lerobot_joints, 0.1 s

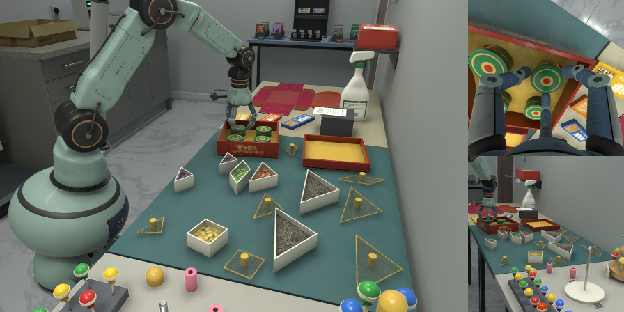R joints -43 23 93 -8 56 -29, 363 345 51, -2 0 -100, 26 97 0, 56, tips 0 -36 146, 32 18 146, -31 18 146. Torso joints 167. Base. Camera 492 -881 537, -10 89 -44, 99 12 0
{"j1.pos": -42.5, "j2.pos": 23.4, "j3.pos": 93.5, "j4.pos": -7.6, "j5.pos": 56.1, "j6.pos": -28.8, "grip.pos": 40, "thumb_x.pos": 0.0, "thumb_y.pos": -35.6, "thumb_z.pos": 146.1, "index_x.pos": 32.1, "index_y.pos": 18.3, "index_z.pos": 146.3, "middle_x.pos": -31.1, "middle_y.pos": 17.7, "middle_z.pos": 146.4, "t1.pos": 166.9, "forward.pos": 0.0, "left.pos": 0.0, "turn_left.pos": 0.0}

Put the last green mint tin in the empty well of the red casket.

{"j1.pos": -42.7, "j2.pos": 22.9, "j3.pos": 93.1, "j4.pos": -7.5, "j5.pos": 57.0, "j6.pos": -28.7, "grip.pos": 40, "thumb_x.pos": 0.0, "thumb_y.pos": -35.2, "thumb_z.pos": 146.1, "index_x.pos": 31.7, "index_y.pos": 18.1, "index_z.pos": 146.2, "middle_x.pos": -30.7, "middle_y.pos": 17.7, "middle_z.pos": 146.4, "t1.pos": 166.9, "forward.pos": 0.0, "left.pos": 0.0, "turn_left.pos": 0.0}
